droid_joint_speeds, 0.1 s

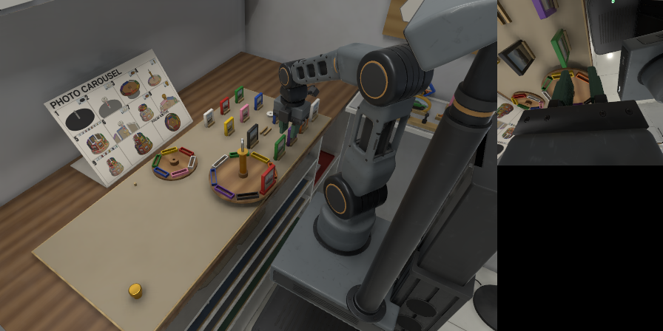R joints 32 -7 129 1 59 61, 316 -160 150, 1 1 -100, -100 7 0, 27. Torso joints 443. Base. Camera -9 590 770, 39 -61 -69, -85 -53 -1

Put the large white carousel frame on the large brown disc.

[0.54, 0.56, -0.59, -0.01, 0.01, -0.56, 0.71, 0.000, 0.000, 0.000, 0.00]
